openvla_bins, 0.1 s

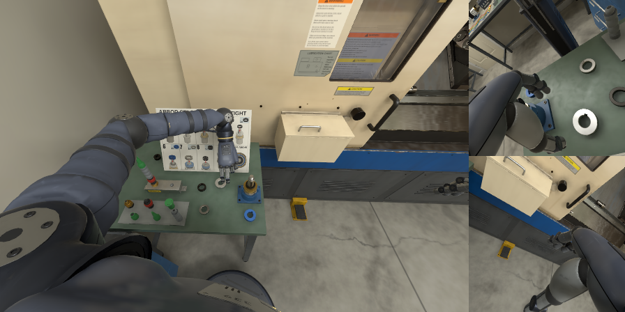R 472 125 358, 0 64 77, 21 -75 63, 96, tips 15 -12 123, 21 106 124, 4 106 125, -13 107 122, -28 104 102. L -41 65 708, 1 64 77, -11 -76 64, 73, tips 15 -3 124, 24 -91 125, 6 -90 125, -10 -40 66, -22 -39 59. Base. Head 22 50. Camera 699, 0 -64 -77

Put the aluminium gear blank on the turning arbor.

128 128 128 128 128 128 255 128 128 128 128 128 128 128 128 128 128 128 128 128 128 128 124 134 138 128 118 115 194 128 128 128 128 128 128 128 128 128 128 128 128 128 128 128 128 128 128 128 128
